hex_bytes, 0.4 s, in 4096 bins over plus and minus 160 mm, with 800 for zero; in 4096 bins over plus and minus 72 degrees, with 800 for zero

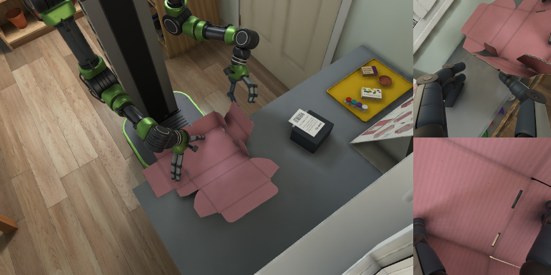R -166 1126 577, 21 97 -14, -51 -2 -86, 126, tips 0 -104 126, 12 102 129, -12 102 128. L 52 993 748, 14 45 -88, -75 63 20, 59, tips 0 39 146, 12 -37 147, -12 -37 147. Base. Camera 1845, -8 86 51, 100 9 0

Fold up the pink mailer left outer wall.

800800800800800800000800800800800800800800800800A8E9CC9327F26B76CA89C8007F3800800800800800800800800800800
